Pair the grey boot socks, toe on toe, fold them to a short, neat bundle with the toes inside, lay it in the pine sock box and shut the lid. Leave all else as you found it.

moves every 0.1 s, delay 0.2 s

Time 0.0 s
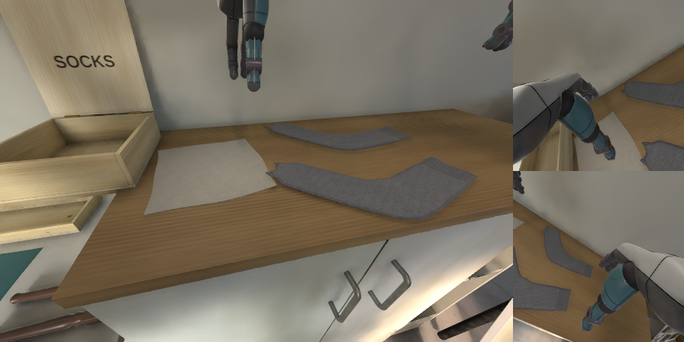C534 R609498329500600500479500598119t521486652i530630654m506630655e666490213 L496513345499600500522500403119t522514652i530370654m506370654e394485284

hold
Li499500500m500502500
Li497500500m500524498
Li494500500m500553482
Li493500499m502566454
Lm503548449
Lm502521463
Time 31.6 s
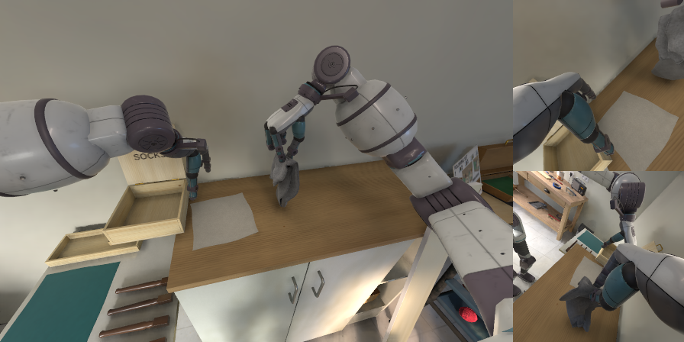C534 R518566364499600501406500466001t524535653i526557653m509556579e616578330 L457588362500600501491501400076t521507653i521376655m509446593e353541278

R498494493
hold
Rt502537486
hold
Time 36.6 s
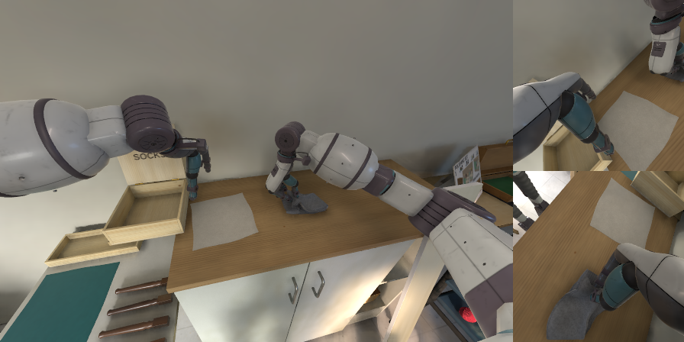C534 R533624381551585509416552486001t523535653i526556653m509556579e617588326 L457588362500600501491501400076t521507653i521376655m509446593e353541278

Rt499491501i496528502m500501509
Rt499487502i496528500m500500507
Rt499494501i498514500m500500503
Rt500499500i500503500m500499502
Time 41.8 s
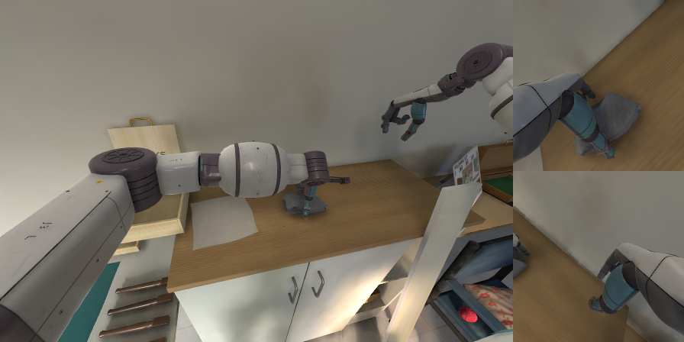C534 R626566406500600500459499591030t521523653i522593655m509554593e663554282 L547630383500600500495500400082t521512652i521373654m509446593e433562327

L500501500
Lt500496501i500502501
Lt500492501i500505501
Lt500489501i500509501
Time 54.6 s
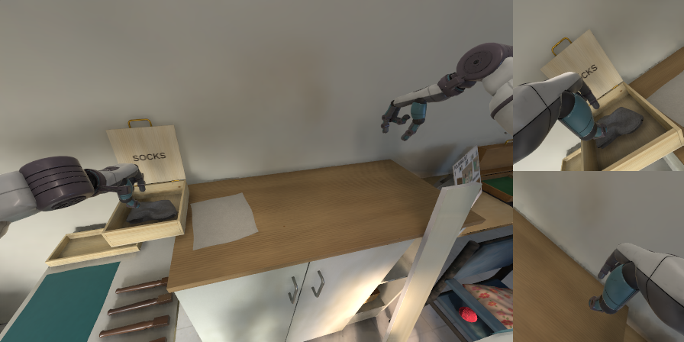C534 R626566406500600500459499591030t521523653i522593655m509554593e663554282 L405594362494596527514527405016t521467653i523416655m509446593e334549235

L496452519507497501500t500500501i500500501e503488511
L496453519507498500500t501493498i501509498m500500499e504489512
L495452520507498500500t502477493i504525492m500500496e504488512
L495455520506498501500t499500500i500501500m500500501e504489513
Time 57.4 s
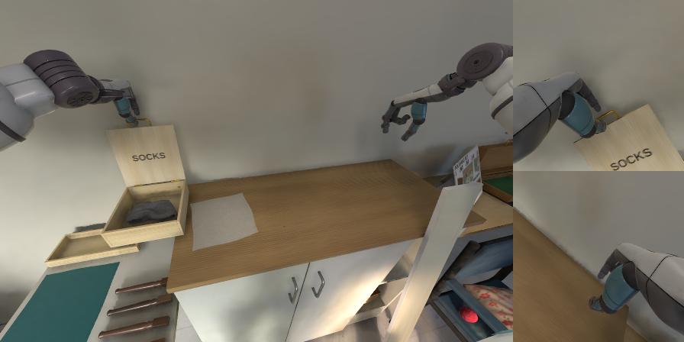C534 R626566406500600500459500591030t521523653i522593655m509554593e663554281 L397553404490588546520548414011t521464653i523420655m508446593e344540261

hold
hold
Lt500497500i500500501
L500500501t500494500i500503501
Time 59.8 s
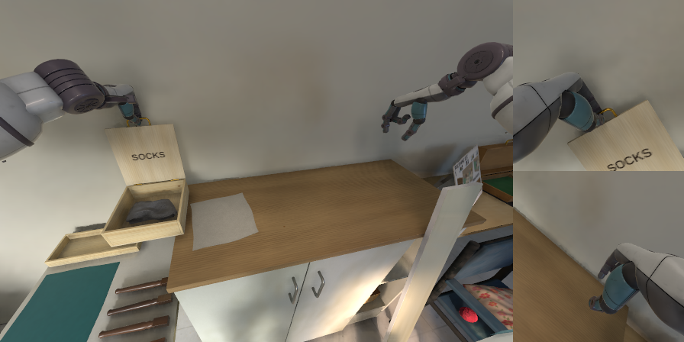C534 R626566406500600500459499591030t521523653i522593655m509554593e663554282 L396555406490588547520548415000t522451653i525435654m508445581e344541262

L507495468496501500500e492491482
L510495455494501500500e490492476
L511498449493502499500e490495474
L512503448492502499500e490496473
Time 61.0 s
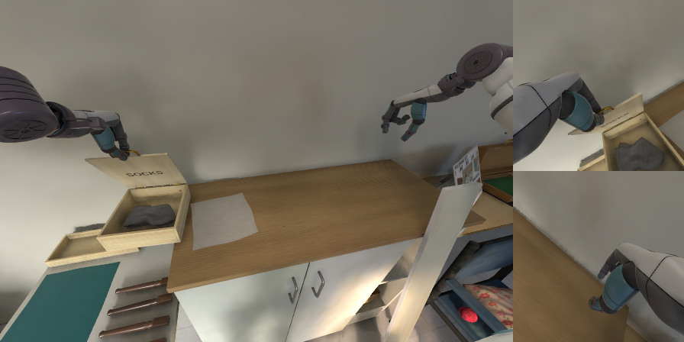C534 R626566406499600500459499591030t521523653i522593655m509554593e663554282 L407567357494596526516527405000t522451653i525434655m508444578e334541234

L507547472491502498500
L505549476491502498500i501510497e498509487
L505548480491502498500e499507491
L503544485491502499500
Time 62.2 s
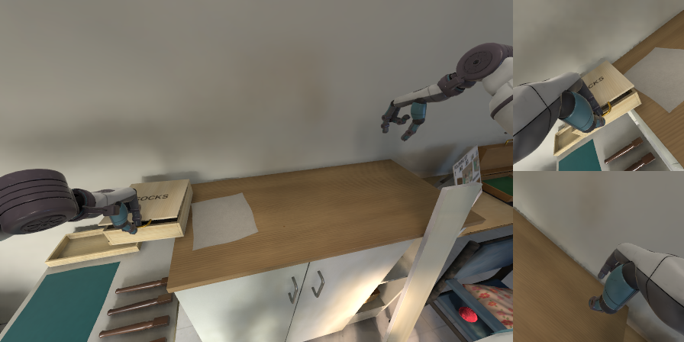C534 R626566406500600500459499591030t521523653i522593655m509554593e663554282 L413611335499600503512503401000t521454654i525433655m508444578e332551225

L500515499498501499500
L500509499
hold
Li502510497
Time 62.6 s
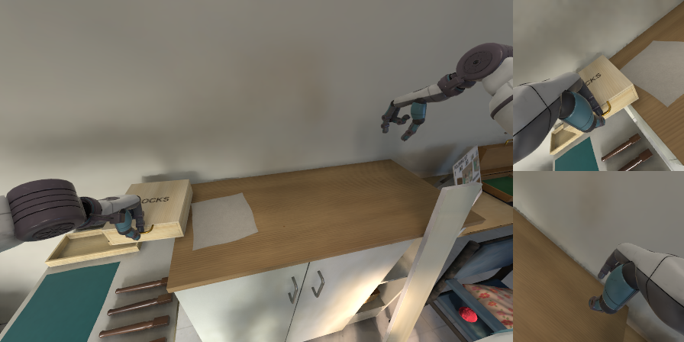C534 R626566406500600500459499591030t521523653i522593655m509554593e663554282 L413616334500600501510501401000t521453654i525433655m508444578e332553226

hold
hold
Li501510496
L500501500t501490497i501509497
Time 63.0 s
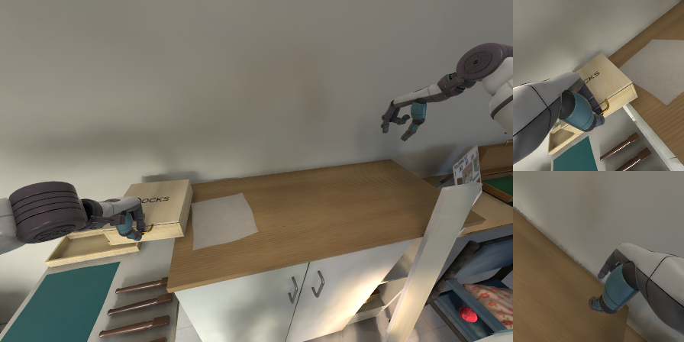C534 R626566406500600500459499591030t521523653i522593655m509554593e663554282 L413617334500600501510500401000t521450653i526436654m508444578e332553225

hold
hold
Li502510496
Lt501489496
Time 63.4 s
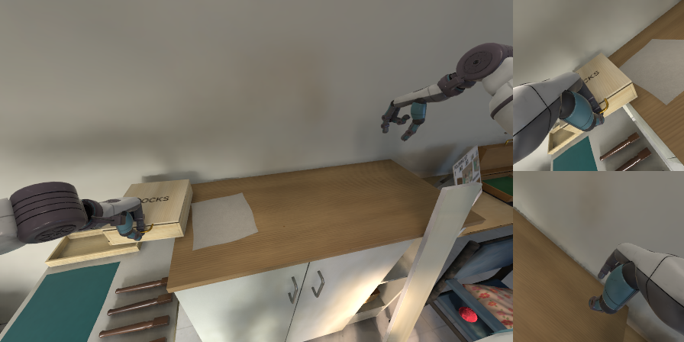C534 R626566406500600500459499591030t521523653i522593655m509554593e663554282 L413617334500600500510500401000t521450653i526436654m508444578e332553226

hold
L500500499t500495499i500503499m500501504
L500499498t500501500i499498500
L501499498t500502500i499498500
L501498497t500502500i500499500
L501497497
L501496497
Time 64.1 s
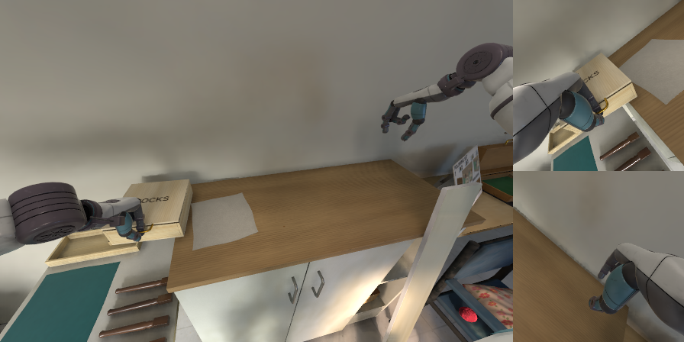C534 R626566406499600500459499591030t521523653i522593655m509554593e663554282 L413617333500600501510500401000t521452653i525433655m508445582e332553225

L501496497t501504500i500497499
L501495497t500508500i499493499m500500504e500495499
L501493497t500503500i499497499m500500503
L500492498t500504500i499494500m500500503
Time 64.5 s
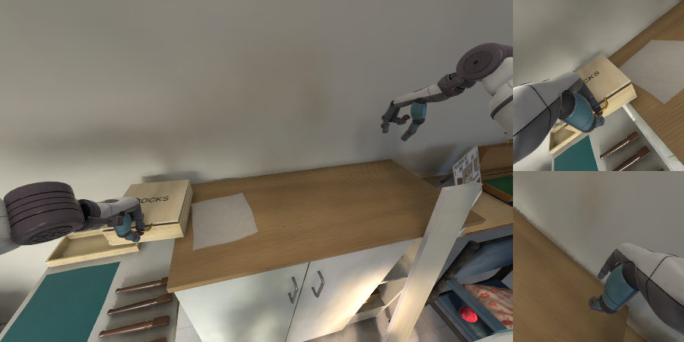C534 R626566406500600500459500591030t521523653i522593655m509554593e663554282 L413615332500600500510500401000t521455653i525429654m508445583e332552224

L499491500t500506500i499491500m500500503
L499488501t500510500i498488500m500499504
L499480502t500511500i498484500m500500503
L500472502i498486500m500500503
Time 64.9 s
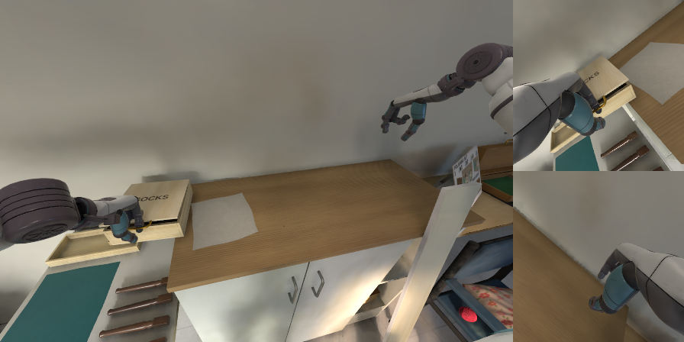C534 R626566406499600500459499591030t521523653i522593655m509554593e663554282 L413612332500600501510501401006t521461653i524423654m509445587e332550224

L500464502
L500458501m500500502
L500457501i500504500m500500502e500485503
L500463500i501507500
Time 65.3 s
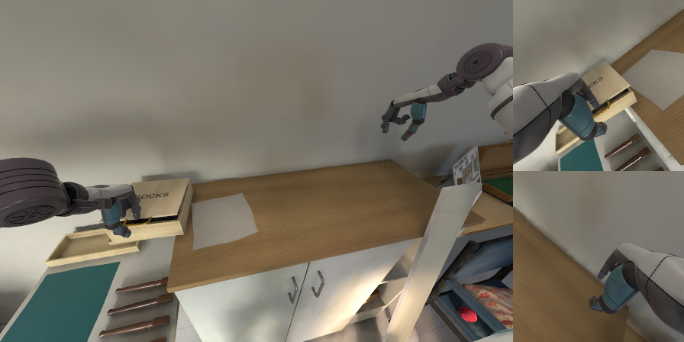C534 R626566406500600500459500591030t521523653i522593655m509554593e663554282 L413599332500600501510501401023t521470653i522407654m509445591e332547224

L500475500
L500488500
hold
hold
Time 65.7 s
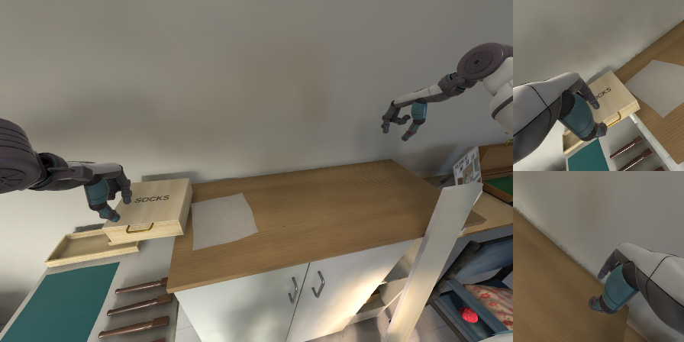C534 R626566406499600500459499591030t521523653i522593655m509554593e663554281 L413585332500600501510501401021t521470653i523413654m509445592e332543224

hold
hold
hold
hold
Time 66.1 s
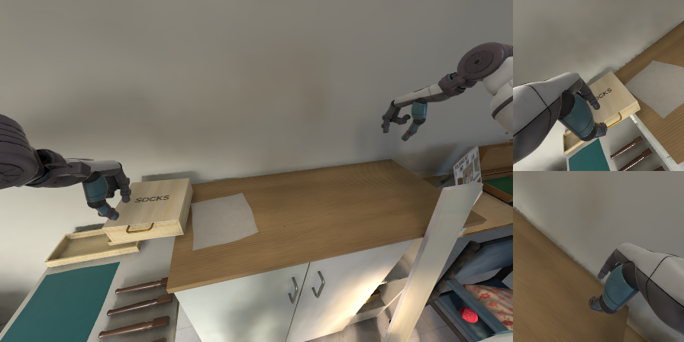C534 R626566406500600500459500591030t521523653i522593655m509554593e663554282 L413586332500600500510500401020t521470653i523413654m509445592e332543224

hold
hold
hold
hold
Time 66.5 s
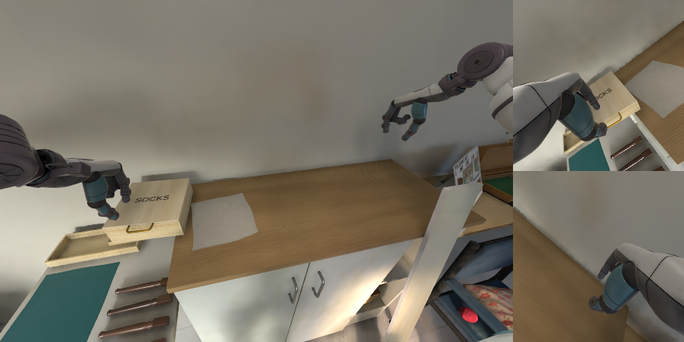C534 R626566406500600500459499591030t521523653i522593655m509554593e663554282 L413586332500600500510500401020t521470653i523413654m509445592e332543225

hold
hold
hold
hold
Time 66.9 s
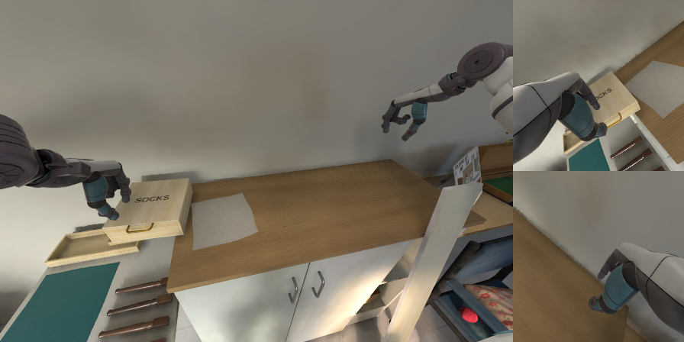C534 R626566406500600500459499591030t521523653i522593655m509554593e663554282 L413586332500600500510500401020t521470653i523413654m509445592e332543224

done
